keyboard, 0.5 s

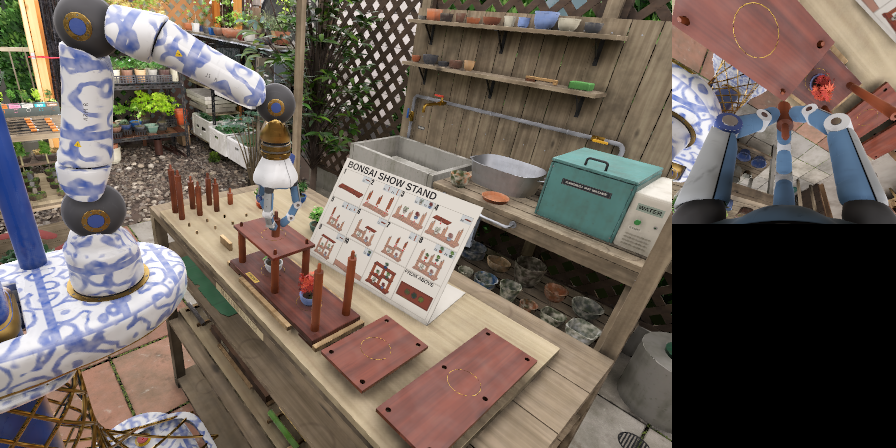R -100 406 779, 1 100 0, 74 -1 -67, 13, tips 0 -14 145, 13 8 146, -12 7 146. Base. Camera 640, 4 46 89, 100 -8 0

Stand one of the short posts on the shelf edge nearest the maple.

> f2 s1 x13
